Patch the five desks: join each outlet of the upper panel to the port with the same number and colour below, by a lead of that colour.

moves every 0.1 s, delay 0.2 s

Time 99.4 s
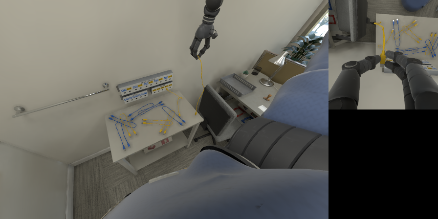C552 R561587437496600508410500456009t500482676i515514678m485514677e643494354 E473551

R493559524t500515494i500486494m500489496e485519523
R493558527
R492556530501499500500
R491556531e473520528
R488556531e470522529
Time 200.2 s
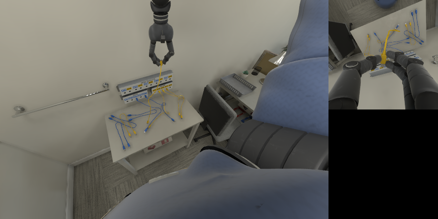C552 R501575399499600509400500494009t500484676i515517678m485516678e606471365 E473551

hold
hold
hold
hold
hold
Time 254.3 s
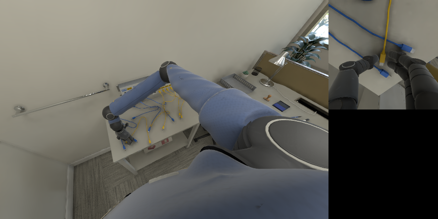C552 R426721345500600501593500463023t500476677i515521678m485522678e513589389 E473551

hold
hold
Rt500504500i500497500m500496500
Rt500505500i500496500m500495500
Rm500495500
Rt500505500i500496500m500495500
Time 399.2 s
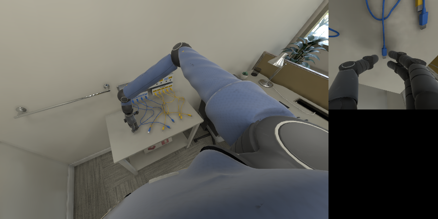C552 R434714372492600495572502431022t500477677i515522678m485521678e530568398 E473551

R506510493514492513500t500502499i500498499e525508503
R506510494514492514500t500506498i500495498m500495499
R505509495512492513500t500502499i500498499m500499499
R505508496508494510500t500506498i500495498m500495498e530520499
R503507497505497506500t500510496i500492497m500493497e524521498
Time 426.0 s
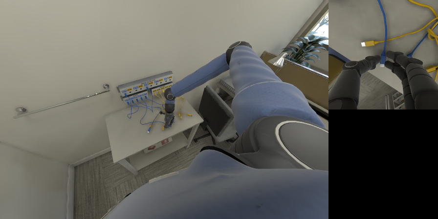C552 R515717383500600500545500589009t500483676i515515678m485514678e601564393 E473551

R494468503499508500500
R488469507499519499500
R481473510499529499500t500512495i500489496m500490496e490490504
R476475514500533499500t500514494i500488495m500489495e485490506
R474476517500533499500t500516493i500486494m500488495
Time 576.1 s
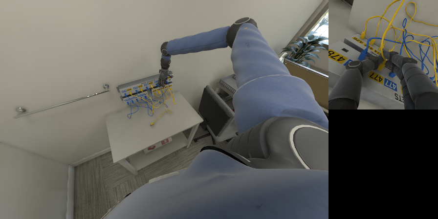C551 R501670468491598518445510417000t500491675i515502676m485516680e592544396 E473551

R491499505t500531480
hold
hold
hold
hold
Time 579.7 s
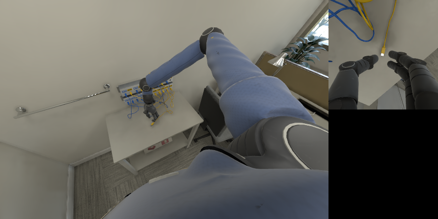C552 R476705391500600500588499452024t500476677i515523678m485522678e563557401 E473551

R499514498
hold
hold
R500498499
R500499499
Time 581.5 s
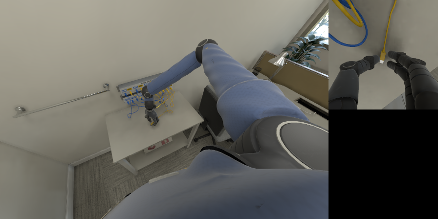C552 R476720390500600500586500449019t500479676i515521678m485521678e561568400 E473551

R499506499t500498501i500501501e504512498
R500504499
hold
hold
R500503499t500504500i500495500m500495500
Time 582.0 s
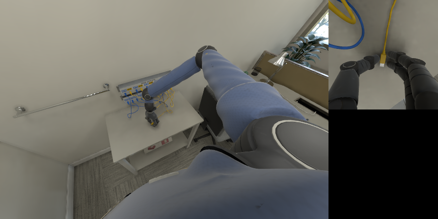C551 R476723390500600500586500449019t500479676i515520678m485521678e562573400 E473551

hold
R500502499
Rt500504500i500495500m500495500
Rt500499500i500501500m500495500
Rt500501500i500499500m500499500
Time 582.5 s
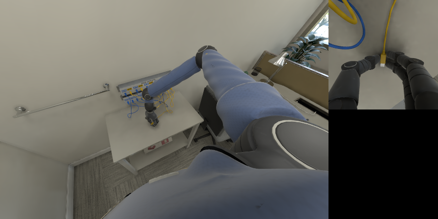C552 R476723390500600501586500449012t500481676i515517678m485516678e563572400 E473551

Rt500504499i500498499m500499499
Rt500507497i500495498m500497498
Rt500511496i500492497m500494497
R501497498t500516494i500488496m500489496
R501491499t500516494i500488496m500488496
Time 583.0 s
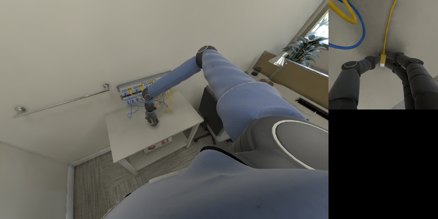C552 R476723390500600501586500449010t500482676i515516677m485515677e563572399 E473551

R500486499
R499485499i500487495m500488495
R499491498
hold
hold
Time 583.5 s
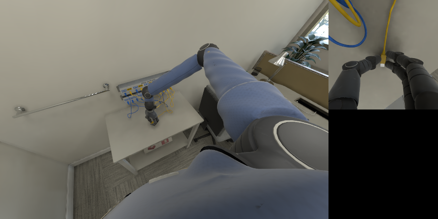C552 R476718390500600500586500449009t500484676i515516678m485515677e564570400 E473551

hold
R500493499
R500487498
R499481499
R499477499
R500468499
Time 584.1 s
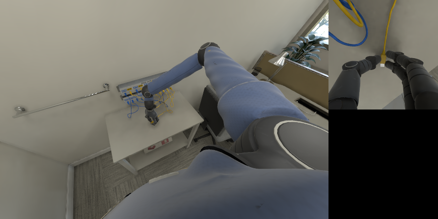C552 R476715390500600500586500449009t500483676i515516678m485515677e565567400 E473551

R500461499e507477501
R500457500e509473501
R502457503499502500500e512474500
R509458512499511499500
R516458523500521499500
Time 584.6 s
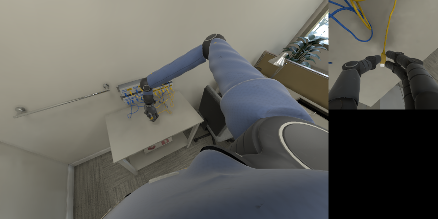C552 R477697390500600501586501449009t500483676i515516678m485515677e570555400 E473551

R521467531500527500500
R525474536500529500500
R527479539500532500500
R527479541500536499500
R529480543500537499500e525492494
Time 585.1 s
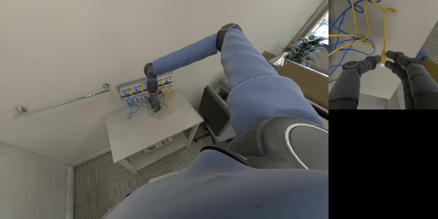C552 R487680405499600500557501418009t500483676i515516678m485515677e587548397 E473551

R530479546500537500500
R532479546500536500500
R532480546501536499500
R531478546501537499500
R530479544501537499500e510495496
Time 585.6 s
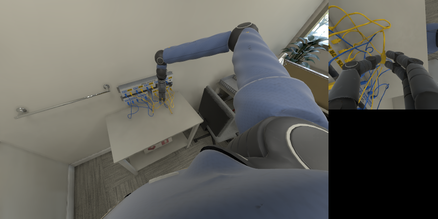C552 R503671430499600500493500400009t500483676i515516678m485515677e599547394 E473551

R527481540501534499500e505484497
R525483537501531499500e500487499
R527485541501530499500e499494500
R529492543501529499500e496504502
R524500541501525500500e491510504
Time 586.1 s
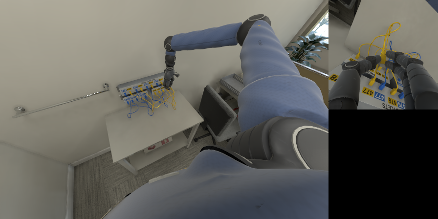C552 R518660452500600500435500424009t500483676i515516678m485515677e603540392 E473551

R515507534501520500500e485511506
R504512527501511499500
R494513521501504499500
R490510517
R492506514
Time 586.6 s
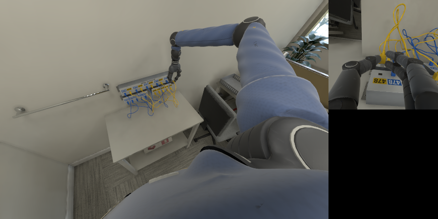C552 R526663472500600500412500452009t500483676i515516678m485515677e595544394 E473551

R496502507
hold
hold
hold
R499498499
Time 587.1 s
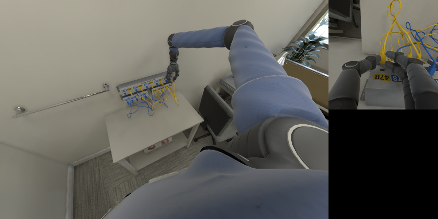C552 R524666477500600501412501452009t500483676i515516678m485515677e591545396 E473551

hold
hold
R499498498
hold
hold
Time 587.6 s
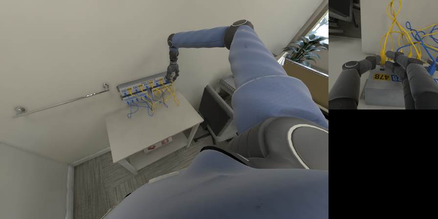C552 R524666477500600501412501452009t500483676i515516678m485515677e591545396 E473551

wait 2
R498498501500499500500
R497499503500498500500
R496499503
R497498502
hold
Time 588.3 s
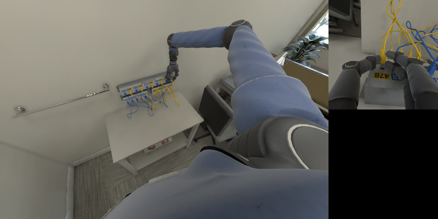C552 R523666478500600501413501450009t500483676i515516678m485515677e589546396 E473551

hold
hold
hold
hold
R499498498
R499497498
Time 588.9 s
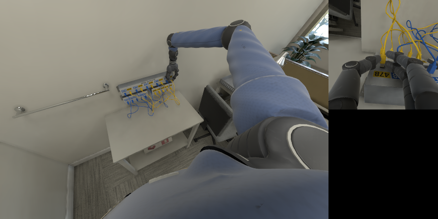C552 R523666479500600501413501450009t500483676i515516678m485515677e588546397 E473551

R499497498
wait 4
R500499498
R500499499500501499500
R499499500i500486494m500489496
R497498502
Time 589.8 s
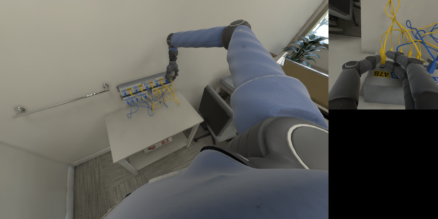C552 R523666479500600501413501450009t500483676i515516678m485515677e588546397 E473551

R497498503500498500500
R498498504500497500500
R498498504501495500500
R498499504501495500500
R498499503
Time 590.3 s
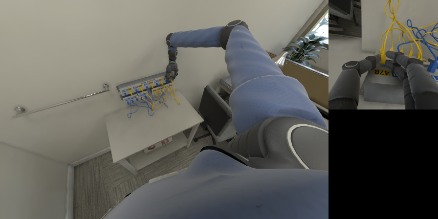C552 R522666481501600501414501449009t500483676i515516677m485515677e585546397 E473551

R498498502500499500500
hold
hold
Rt500511495i500490496m500491497
Rt500504499i500496499m500497499
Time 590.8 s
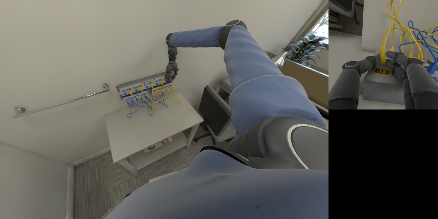C552 R522666482501600501417501445009t500483676i515516677m485515677e584546398 E473551

Rt500499500i500501500m500501500
Rt500498500i500502500m500502500
Rt500498500i500502500m500502500
Rm500502500
hold
R498498499
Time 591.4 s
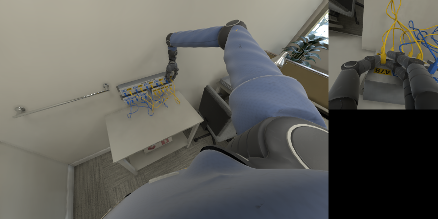C552 R522666482501600501417501445014t500481676i515518678m485517677e584546398 E473551

R499497497501500500500m500502501
R500498494503495500500
R502499492505490501500m500502501
R505500490507487501500
R507501488507485502500m500502500e527496492
R507502488507484502500e528497491
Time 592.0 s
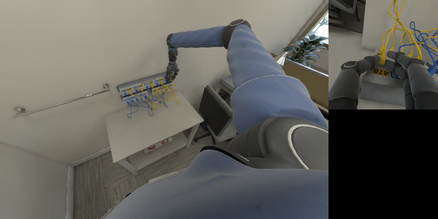C552 R523666480500600504421503439015t500481676i515519678m485517678e590545396 E473551

R505502489507485503500
R504502490506486503500t500499500i500501500
R505501492506487503500
R503500494
Rt500499500i500501500
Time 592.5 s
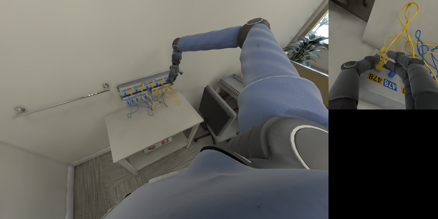C552 R526668476493598517442510419016t500480676i515519678m485519678e608543390 E473551

R499498498
Ri500501500m500501500
Rt500503500i500496500m500497500
R501498499t500504500m500496500
R502499498t500504500i500495500
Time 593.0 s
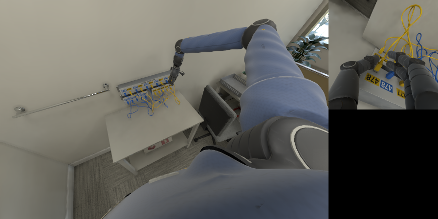C552 R526668475491598519445511417018t500479676i515520678m485520678e609543389 E473551

R501499498t500504500i500495500m500496500
Rt500504500i500495500m500496500
Rt500504501i500495500m500496501
R499498499t500504500i500494499m500496500
R497496499t500499500i500493499m500495500
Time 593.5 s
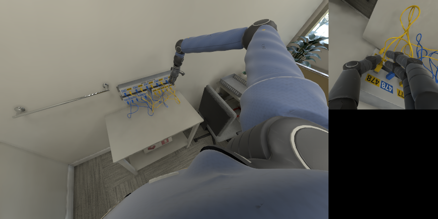C552 R527668475491598519445511417006t500485676i515515679m485514678e609544389 E473551

R494495500i500493499m500494499
R493495503i500493499m500495500
R494496506i500493499m500499500
R494497508i500492499
R494497510t500507497i500493497m500493497
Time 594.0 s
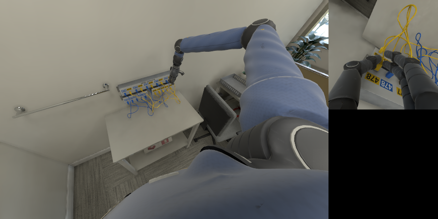C552 R525667476491598518445511417003t500484677i515510679m485509679e607543390 E473551

R493497510t500522490i500483491m500480491
R492497509t500534481i500473484m500469484
R494498506t500536478i500472483m500466482
R494497504i500474485
R494498504
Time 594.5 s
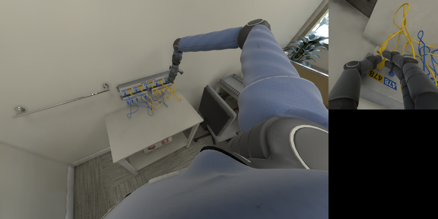C552 R524668479491598518445510417000t500487676i515504677m485513680e604544392 E473551

Rt500533480
R494498503
hold
hold
hold
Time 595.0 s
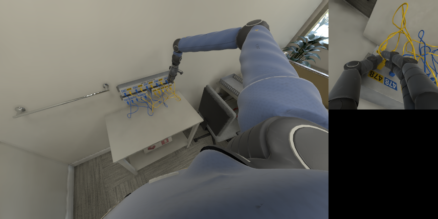C551 R524668480491598518445510417000t500487675i515503676m485513680e603544392 E473551

hold
R496497500t500528483i500481489m500471485
R499495497t500507495i500503498m500493494
R500489495t500481501i500528502m500518499
R501481493t500472501i500532502m500523499
R503473489t500470501i500535501m500530499e508487496
R507473484t500484501i500520500m500517500e512487494
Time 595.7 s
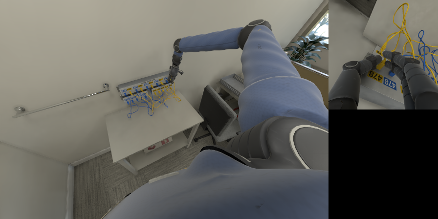C552 R525666478491598519445511417017t500479675i515518677m485519678e607543390 E473551

R511471480t500495500i500508500m500508500
R513469476t500501500i500499500
R515465477i500498500
R516462479t500501500m500499500
R517460479
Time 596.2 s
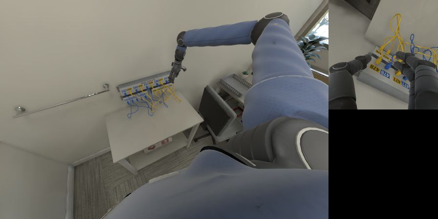C552 R530652469491598519445511417061t500457676i515542678m485541678e619536384 E473551

R517459479e522487485
R517459480e519487486
R517459480e520489485
R518459480
R518459480
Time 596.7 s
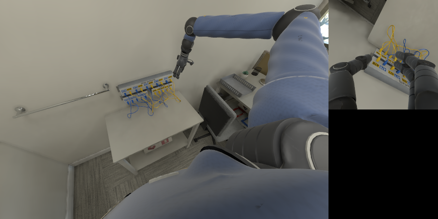C552 R539631459491598520445511417060t500458676i515541678m485541678e633529375 E473551

R517460481
R516461482e514492487
R512468484e511488488
R509475488e507487491
R504486493e502491496
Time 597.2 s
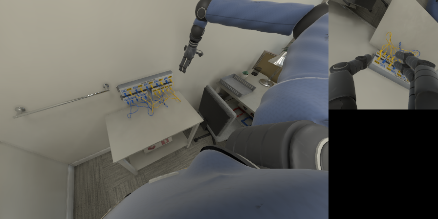C552 R548611450490598520445511417060t500458676i515541678m485541678e642525366 E473551

R501494497
hold
hold
hold
hold
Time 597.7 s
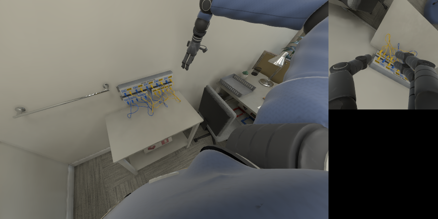C552 R550607447491598519445511417060t500458676i515541678m485541678e643522365 E473551

hold
hold
hold
hold
hold
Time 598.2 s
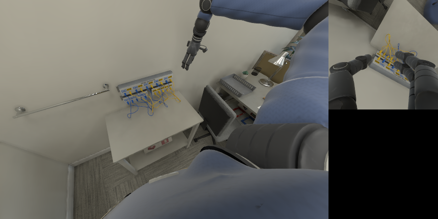C552 R550607447491598519445511417060t500458676i515541678m485541678e643522365 E473551

hold
hold
hold
hold
hold
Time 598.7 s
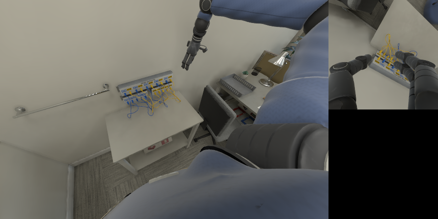C552 R550607447491598519445511417060t500458676i515541678m485541678e643522365 E473551

done
